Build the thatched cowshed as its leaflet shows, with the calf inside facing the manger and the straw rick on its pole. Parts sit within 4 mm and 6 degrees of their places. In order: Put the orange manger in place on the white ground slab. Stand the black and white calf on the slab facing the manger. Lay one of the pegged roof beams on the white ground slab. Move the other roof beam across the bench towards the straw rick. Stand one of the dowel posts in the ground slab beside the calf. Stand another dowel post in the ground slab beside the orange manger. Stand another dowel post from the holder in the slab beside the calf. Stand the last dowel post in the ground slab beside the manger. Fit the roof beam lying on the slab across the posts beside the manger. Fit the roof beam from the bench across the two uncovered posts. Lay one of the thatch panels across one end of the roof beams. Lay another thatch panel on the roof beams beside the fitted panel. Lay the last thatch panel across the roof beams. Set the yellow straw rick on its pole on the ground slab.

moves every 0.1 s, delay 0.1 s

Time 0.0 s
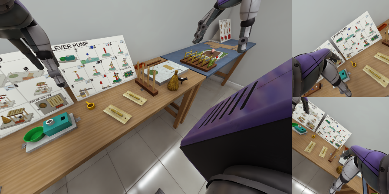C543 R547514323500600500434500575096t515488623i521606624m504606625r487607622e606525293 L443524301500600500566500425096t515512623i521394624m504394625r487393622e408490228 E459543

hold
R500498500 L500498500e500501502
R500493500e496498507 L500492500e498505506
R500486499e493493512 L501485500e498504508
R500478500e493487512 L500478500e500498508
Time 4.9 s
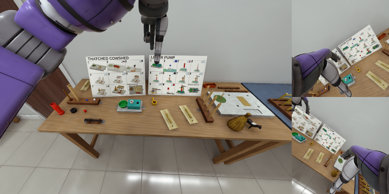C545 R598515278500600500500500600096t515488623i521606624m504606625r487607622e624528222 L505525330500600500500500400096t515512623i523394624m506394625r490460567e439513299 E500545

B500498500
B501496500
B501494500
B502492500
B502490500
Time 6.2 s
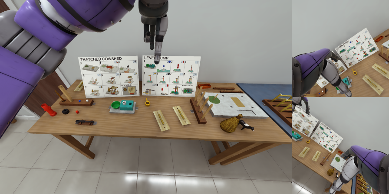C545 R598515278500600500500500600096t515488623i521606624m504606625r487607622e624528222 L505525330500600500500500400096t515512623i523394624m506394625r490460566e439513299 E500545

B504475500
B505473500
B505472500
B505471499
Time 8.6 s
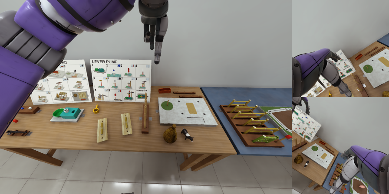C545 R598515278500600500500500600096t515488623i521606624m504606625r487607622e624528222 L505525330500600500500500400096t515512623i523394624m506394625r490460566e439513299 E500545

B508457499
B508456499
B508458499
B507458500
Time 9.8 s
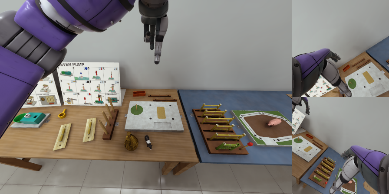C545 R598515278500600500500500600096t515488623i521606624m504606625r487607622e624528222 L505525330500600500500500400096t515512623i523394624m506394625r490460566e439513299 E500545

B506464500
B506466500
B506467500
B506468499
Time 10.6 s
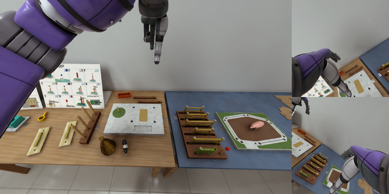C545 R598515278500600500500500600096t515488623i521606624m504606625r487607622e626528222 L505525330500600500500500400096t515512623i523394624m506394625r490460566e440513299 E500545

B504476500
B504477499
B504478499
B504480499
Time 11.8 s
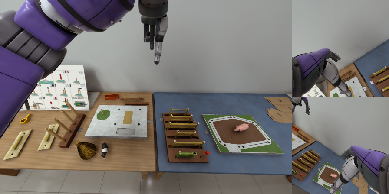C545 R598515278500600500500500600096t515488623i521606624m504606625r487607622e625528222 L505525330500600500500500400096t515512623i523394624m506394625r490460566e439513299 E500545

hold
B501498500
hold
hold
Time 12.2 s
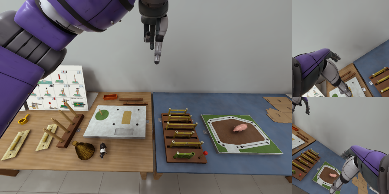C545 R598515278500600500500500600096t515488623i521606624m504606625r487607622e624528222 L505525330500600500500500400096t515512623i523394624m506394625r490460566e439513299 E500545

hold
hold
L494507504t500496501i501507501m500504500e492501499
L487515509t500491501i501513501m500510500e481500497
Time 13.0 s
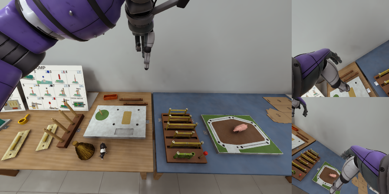C545 R598515278500600500500500600096t515488623i521606624m504606625r487607622e624529222 L496535336500600500502500400073t515498624i524412626m506408625r490460566e428512297 E500545

L467538523500498500500t500494500i500504500m500505500
L468536523t500495500i500502500m500501500
L467538523500498500500t500484499i499506500m500507499r500500498
L467537523t500498500i500501500m500501500r500499500
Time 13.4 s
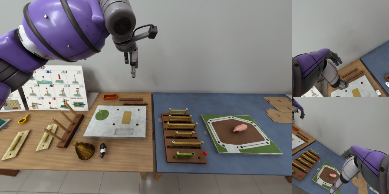C545 R598515278500600500500500600096t515488623i521606624m504606625r487607622e624529222 L483551346500600500504500400060t515490624i524415626m506414625r490460566e417520293 E500545

L466538523500498500500t500503500m500501500r500500501
L467537523
L467537523500498500500
L468537522
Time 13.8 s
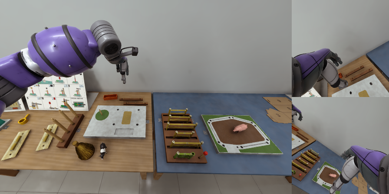C545 R598515278500600500500500600096t515488623i521606624m504606625r487607622e624529222 L469566355500600500506500400058t515489624i524416626m506416625r490460566e409529289 E500545

L467537522501498500500
L467537523
L467537523500498500500
L467537523
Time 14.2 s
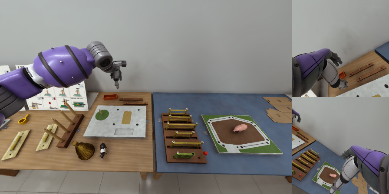C545 R598515278500600500500500600096t515488623i521606624m504606625r487607622e624529222 L455581364500600500508500400059t515490624i524416626m506416625r490460566e405537286 E500545

L467537523501498500500
L467537523
L468537523501498500500
L468537523e509511504
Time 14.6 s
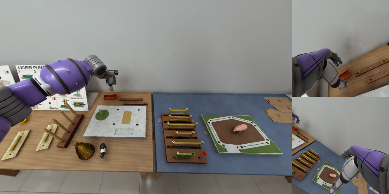C545 R598515278500600500500500600096t515488623i521606624m504606625r487607622e624529222 L442596374500600500511500401059t515490624i524416626m506416625r490460566e405543285 E500545

L470535522500498500500e513510505
L473530519e515510506
L483526513501499500500
L491521507501499500500
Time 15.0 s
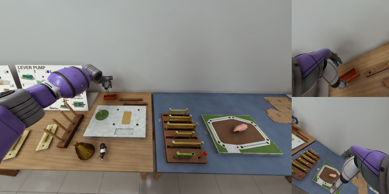C545 R598515278500600500500500600096t515488623i521606624m504606625r487607622e624528222 L430610382500600499513499401059t515490624i524416626m506416625r490460566e410547287 E500545

L498510503
hold
L501501500
hold
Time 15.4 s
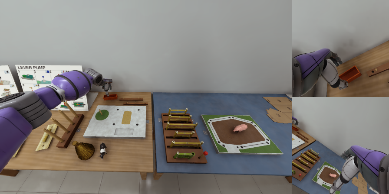C545 R598515278500600500500500600096t515488623i521606624m504606625r487607622e624528222 L428614383500600500513500401059t515490624i524416626m506416625r490460566e413550288 E500545

hold
hold
L500506500t500495500i500505500m500505500
L500514500
L500523500t500495500i500505500m500505500
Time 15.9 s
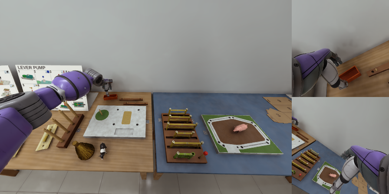C545 R598515278500600500500500600096t515488623i521606624m504606625r487607622e624528222 L428615383500600500513500401057t515489624i524417626m506417625r490460566e413550288 E500545

L500524501t500496500i500505500m500505500
L499523500t500496500i500505500m500505500
L500515500t500496500i500506500m500505500
L500509500t500496500i500506500m500505500
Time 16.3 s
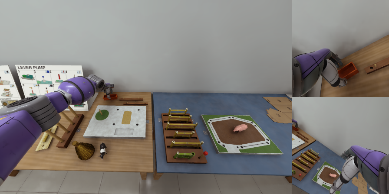C545 R598515278500600500500500600096t515488623i521606624m504606625r487607622e624528222 L428624383500600500513500401044t515483624i524424626m506424625r490460566e417555288 E500545

Lt500496500i500506500m500505500
Lt500496500i500506500m500505500
Lt500496500i500506500m500505500
L499500500t500501500i500501500m500505500
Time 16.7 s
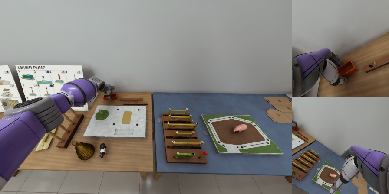C545 R598515278500600500500500600096t515488623i521606624m504606625r487607622e624528222 L428627383500600500513500401033t515479624i524432626m506431625r490460566e419556288 E500545

Lt500499500i500502499m501500500
L500498500t500492499i499505499m500502499r500500499
L500490500t501484497i499508498m500504498r500500497
L501480499500501500500t501481495i499509497m499507497
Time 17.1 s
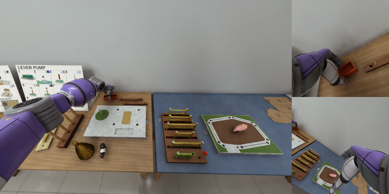C545 R598515278500600500500500600096t515488623i521606624m504606625r487607622e624528222 L428626383500600500513500401031t515479625i524433626m507432625r490460566e419556288 E500545

L504469492i499509497r500500497
L509465483500502500500t502482495i499511497m500508497r500500497e468482488
L515471470500503499500t502482496r500500497
L521484459499503499500r500500497
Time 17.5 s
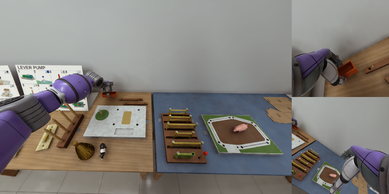C545 R598515278500600500500500600096t515488623i521606624m504606625r487607622e624528222 L430615380499600501512501401029t515477624i524434625m506433625r490460562e410551285 E500545

L525494453499503500500
L526499452499503500500r500499497
L526501452
L526502451499502499500e484501484
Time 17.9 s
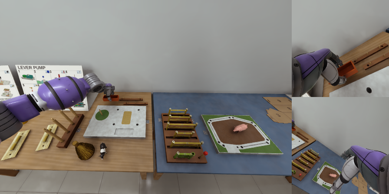C545 R598515278500600500500500600096t515488623i521606624m504606625r487607622e624529222 L439611362499600501508501400029t515477624i524434625m507433625r490460559e398549277 E500545

L526501452499503499500r500499498e487500486
L526502451499503500500e490502488
L526501451499502500500e494504490
L526502451499502500500t503482496r500499499
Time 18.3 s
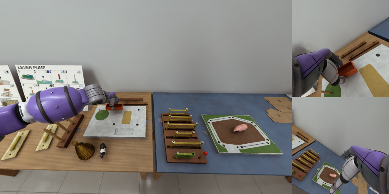C545 R598515278500600500500500600096t515488623i521606624m504606625r487607622e624528222 L450611343500600501504501400029t515477624i524434625m507433625r490458556e392550271 E500545

L526502451499503500500
L525503452499503500500
L524503455
L522504460499502500500e505510500
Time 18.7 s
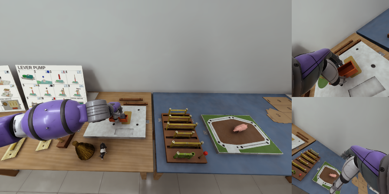C545 R598515278500600500500500600096t515488623i521606624m504606625r487607622e624529222 L460612323500600501501501400029t516478624i524434625m507433625r490457555e391554267 E500545

L515510473499502500500e505508501
L508514487
L502512496
hold
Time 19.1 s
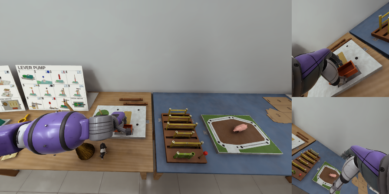C545 R598515278500600500500500600096t515488623i521606624m504606625r487607622e624529222 L466614312500600500499500400029t516478624i524434625m507433625r490457555e393558267 E500545

L500500500
hold
L500500500
L500504500500500499500
L500509500500499499500
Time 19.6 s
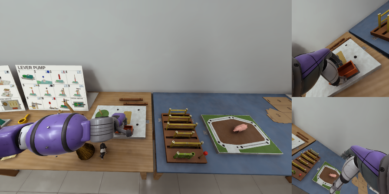C545 R598515278500600500500500600096t515488623i521606624m504606625r487607622e624529222 L467617311500600500499500400029t516478624i524434625m507433625r490457555e393558267 E500545

L500510500500499499500
L501509500500499499500
L501508500
L500507500
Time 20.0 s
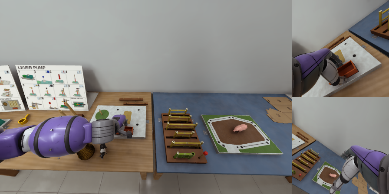C545 R598515278500600500500500600096t515488623i521606624m504606625r487607622e624529222 L467620311502600500501500400029t516478624i524434625m507433625r490457555e394560266 E500545

L500504500
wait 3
Lt501490498i499505499m499504499
Lt499500500i500501500m500501500
Lt500501500i500499500m500499500
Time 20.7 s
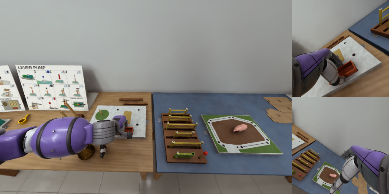C545 R598515278500600500500500600096t515488623i521606624m504606625r487607622e624529222 L467622311502600500501500400030t516478624i524434626m506433625r490457555e394561266 E500545

Lt500501500i500498500m500498500
Lt500501500i500498500m500498500
Lt500502500i500497500m500497500
Lt500507500i500491500m500492500r500501504
Lt500505500r500501505
Lt500502500i499494500r500501506
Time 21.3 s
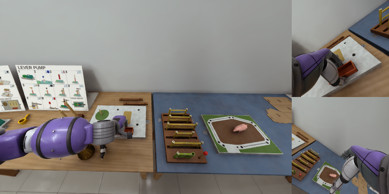C545 R598515278500600500500500600096t515488623i521606624m504606625r487607622e624529222 L467622311502600500501500400039t515482624i525428626m507428625r490458556e394561266 E500545

Lr500501506
L500495500r500501505
L500486500r500501504
L500479500500503500500
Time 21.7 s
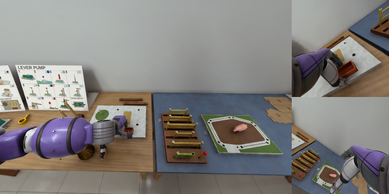C545 R598515278500600500500500600096t515488623i521606624m504606625r487607622e624529222 L467621311502600500501500400047t515484624i524423626m507423625r490459564e394561266 E500545

L499479499500509500500
L497483497500515500500
L494486494500518500500
L491489491500519500500e481478485
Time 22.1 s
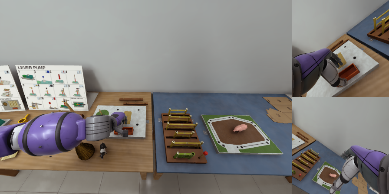C545 R598515278500600500500500600096t515488623i521606624m504606625r487607622e624529222 L467613310502600500489500401047t515484624i524422626m507423625r490460566e390556265 E500545

L489492487500519500500e480478481
L487495486500519500500e480480478
L485497484500519500500e481481475
L485498484500520500500
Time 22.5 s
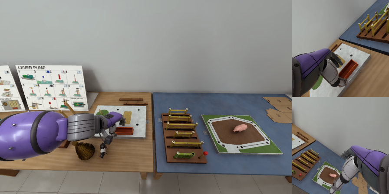C545 R598515278500600500500500600096t515488623i521606624m504606625r487607622e624529222 L462610306501600500463500407047t515484624i524422626m507423625r490460566e383547257 E500545

L485497484500519500500
L485497484500519500500
L485497484500519500500
L485497484500519500500
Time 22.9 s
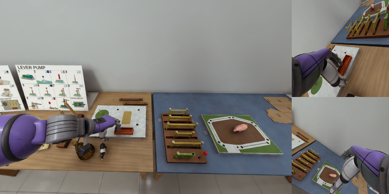C545 R598515278500600500500500600096t515488623i521606624m504606625r487607622e624528222 L456609299501600500439500421047t515484624i524422626m507423625r490460566e376540247 E500545

L485497484500519500500
L485497484500520500500
L486498485500520501500
L487500486500519501500
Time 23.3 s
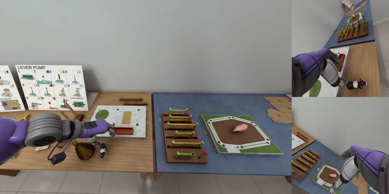C545 R598515278500600500500500600096t515488623i521606624m504606625r487607622e624528222 L450607292501600500420501440047t515484624i524422626m507423625r490460566e373534238 E500545

L489503488499518500500
L493505493499515500500
L497506497500511500500
L499505499500507500500
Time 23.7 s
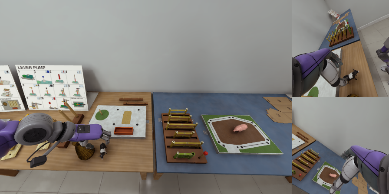C545 R598515278500600500500500600096t515488623i521606624m504606625r487607622e624528222 L446608288500600500408500461047t515484624i524422626m507423625r490460566e372532234 E500545

L500503499
hold
hold
hold
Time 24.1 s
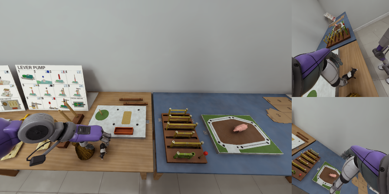C545 R598515278500600500500500600096t515488623i521606624m504606625r487607622e624528222 L446609287500600500406500467047t515484624i524422626m507423625r490460566e373533235 E500545

L500508501t500495500i500506500m500505500
L500516501
L500524500t500495500i500506500m500505500
L500526500t500496500i500506500m500505500
L500523500t500496500i500506500m500505500
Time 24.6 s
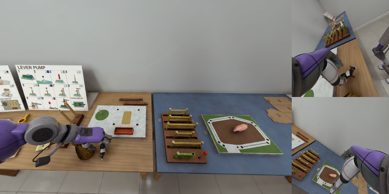C545 R598515278500600500500500600096t515488623i521606624m504606625r487607622e624528222 L446615287500600500406500467037t515480624i524428626m506428625r490460566e373535237 E500545

L500517500t499496500i500506500m500505500
L500509500t499495500i500507500m500505500
L500504500500500501500t500495500i500506500m500505500
Lt500495500i500507500m500505500
